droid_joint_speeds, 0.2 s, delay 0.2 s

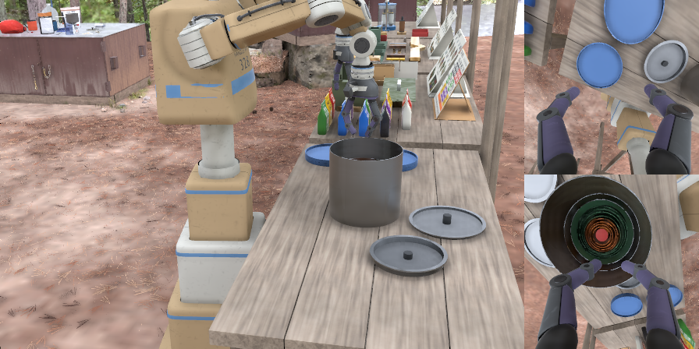R joints 111 5 -114 85 -69 22 24, 416 -115 232, 0 1 -100, -82 57 0, 29, tips 0 -23 146, 0 22 146. L joints 120 35 -122 106 -70 19 -92, 389 277 254, 0 0 -100, 34 -94 0, 99, tips 0 58 146, 0 -57 147. Torso joints 585. Base. Camera 281 -1704 722, -8 93 -36, 100 7 -3

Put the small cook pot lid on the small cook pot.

[0.01, 0.05, 0.01, 0.06, 0.00, -0.02, 0.02, 0.77, 0.000, 0.000, 0.000, 0.000, 0.000, 0.000, 0.01, -0.01, 0.02, 0.03, -0.01, 0.00, 0.05, 0.21, 0.000, 0.000, 0.000, 0.000, 0.000, 0.000, 0.000, 0.032, 0.130, 0.46]
